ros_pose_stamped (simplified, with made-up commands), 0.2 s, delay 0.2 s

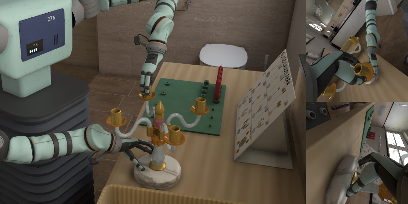R 469 36 37, 80 14 -59, -11 99 8, 79, tips 3 -6 103, 13 87 105, 3 84 106. L 409 122 243, 2 0 -100, -33 94 -1, 35, tips 12 -15 105, 20 -63 105, 5 -63 105. Base. Camera 1036 -834 818, -47 74 -48, 84 55 2
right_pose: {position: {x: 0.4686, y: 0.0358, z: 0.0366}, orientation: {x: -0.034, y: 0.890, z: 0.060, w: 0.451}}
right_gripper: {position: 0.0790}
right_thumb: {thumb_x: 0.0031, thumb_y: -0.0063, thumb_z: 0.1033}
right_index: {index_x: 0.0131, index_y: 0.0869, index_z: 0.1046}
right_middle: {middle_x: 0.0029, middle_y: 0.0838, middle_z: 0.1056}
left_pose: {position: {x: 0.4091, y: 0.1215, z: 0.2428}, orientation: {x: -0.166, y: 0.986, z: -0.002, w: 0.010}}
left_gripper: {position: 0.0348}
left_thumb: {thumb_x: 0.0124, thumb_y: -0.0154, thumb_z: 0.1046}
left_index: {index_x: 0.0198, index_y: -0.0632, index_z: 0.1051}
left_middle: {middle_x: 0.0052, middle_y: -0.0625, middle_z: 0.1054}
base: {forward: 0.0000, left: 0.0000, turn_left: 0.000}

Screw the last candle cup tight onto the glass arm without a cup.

right_pose: {position: {x: 0.4697, y: 0.0342, z: 0.0298}, orientation: {x: -0.035, y: 0.892, z: 0.057, w: 0.447}}
right_gripper: {position: 0.0639}
right_thumb: {thumb_x: 0.0129, thumb_y: -0.0034, thumb_z: 0.1053}
right_index: {index_x: 0.0180, index_y: 0.0829, index_z: 0.1061}
right_middle: {middle_x: 0.0031, middle_y: 0.0841, middle_z: 0.1056}
left_pose: {position: {x: 0.4099, y: 0.1209, z: 0.2430}, orientation: {x: -0.272, y: 0.962, z: -0.006, w: 0.010}}
left_gripper: {position: 0.0223}
left_thumb: {thumb_x: 0.0125, thumb_y: -0.0219, thumb_z: 0.1046}
left_index: {index_x: 0.0198, index_y: -0.0569, index_z: 0.1051}
left_middle: {middle_x: 0.0052, middle_y: -0.0546, middle_z: 0.1054}
base: {forward: 0.0002, left: -0.0001, turn_left: 0.000}
